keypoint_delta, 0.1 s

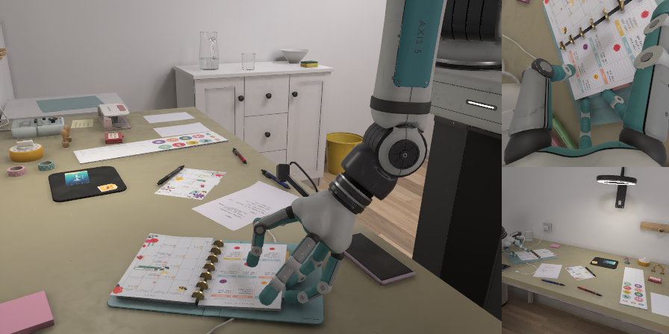R 40 375 549, -63 77 -7, 78 63 -2, 61, tips 0 -38 146, 112 -36 130, 22 33 147, -22 30 146, -112 -37 130. Camera 418, 0 35 94, 100 -1 0

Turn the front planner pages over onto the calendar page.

R505501483495491519482491534t500500500i502499498m502498500r500500500l500500500
